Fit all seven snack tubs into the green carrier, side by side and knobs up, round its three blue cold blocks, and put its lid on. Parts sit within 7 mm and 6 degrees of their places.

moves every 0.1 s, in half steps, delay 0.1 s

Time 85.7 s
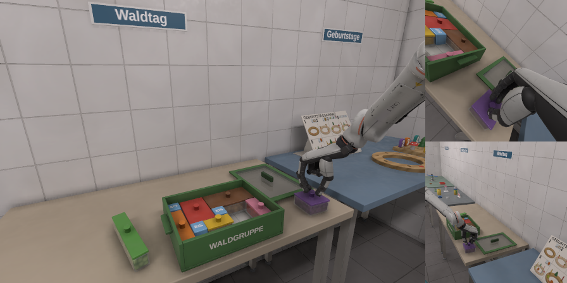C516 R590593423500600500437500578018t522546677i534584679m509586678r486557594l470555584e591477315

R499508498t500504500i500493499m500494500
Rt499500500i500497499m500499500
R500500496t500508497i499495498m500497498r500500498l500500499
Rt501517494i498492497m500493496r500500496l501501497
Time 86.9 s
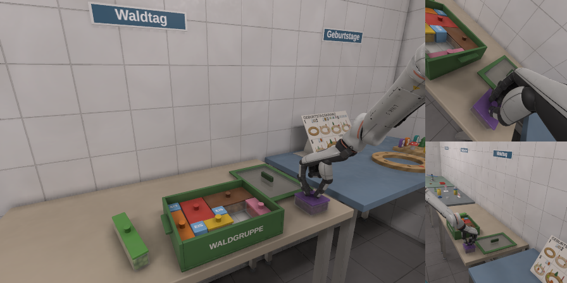C516 R590595423500600500437500578010t521550676i534579678m508582678r486558584l470558575e591477315

R499482498r499501496l500501497
R497462497
R487434495
R474418489500498500500r500502499
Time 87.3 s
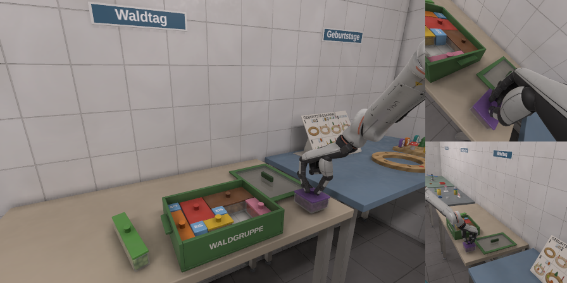C516 R589588423500600500437500578010t521550676i534579678m509582678r486559580l469559572e590475312

R451416481
R429426475500498500500
R409444469498496501500
R399460466
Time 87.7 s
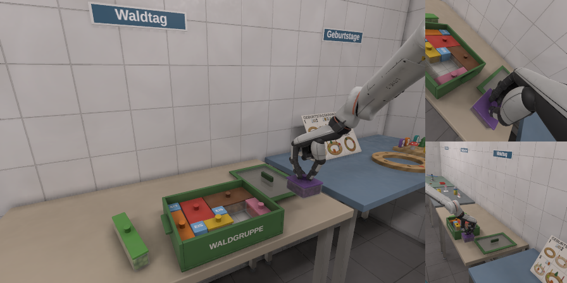C516 R575572418500600500436500577010t521550676i534579678m509582678r486560580l469559572e583468302

R397476465500496500500
R396482463500496500500
R396490463
R396494463500496500500t503520493m500490495
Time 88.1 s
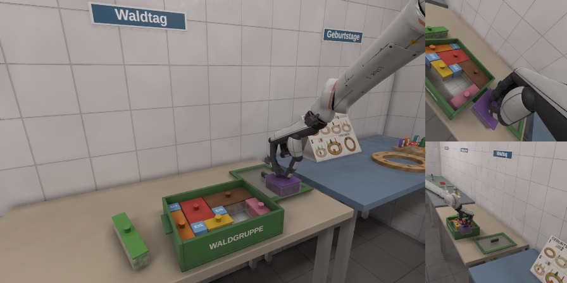C516 R552569411501600500435500576010t521550676i534579678m509582678r486560580l469559572e576464294

R396498463
R396496463499496503500
R404496466
R419496471501498502500
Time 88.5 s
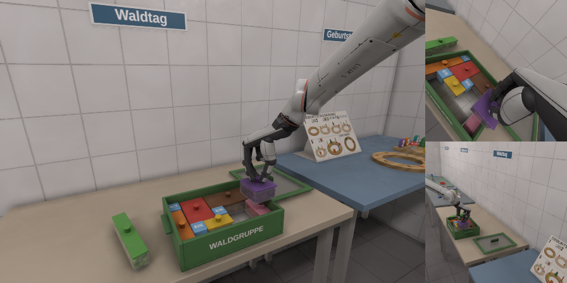C516 R530569403501600500433501574010t522549676i534579678m509582678r486560580l469559572e571463289

R439498478501498502500
R462496486
R484496494
R497496497
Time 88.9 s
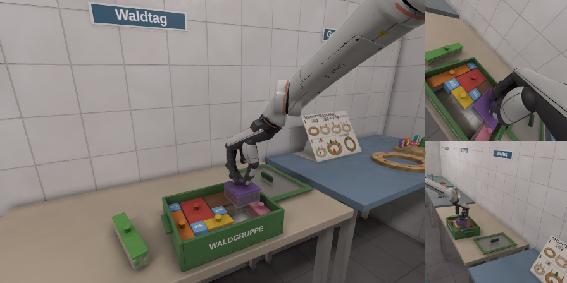C516 R520569400500600500432500573010t522549676i534579678m509582677r486560580l469559572e570463288

hold
hold
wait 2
R504496498
R504496500
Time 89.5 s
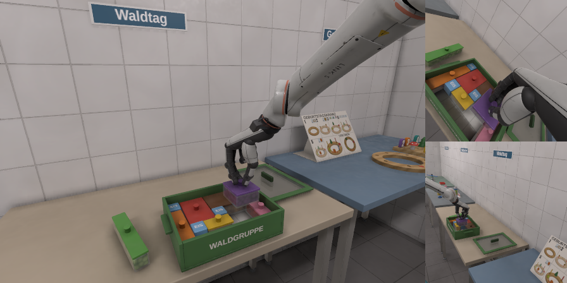C516 R520569400500600500432500573010t522549676i534579678m509582677r486560580l469559572e570463288

hold
hold
R503498497
hold
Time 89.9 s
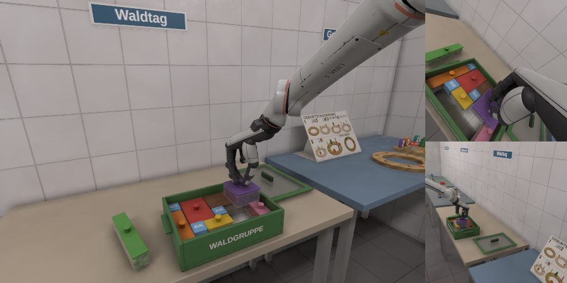C516 R520569400500600500432500573010t522549676i534579678m509582677r486560580l469559572e570463288

R501498497
R498502501499502498500
R496506502498506496500
R496510502498506494500
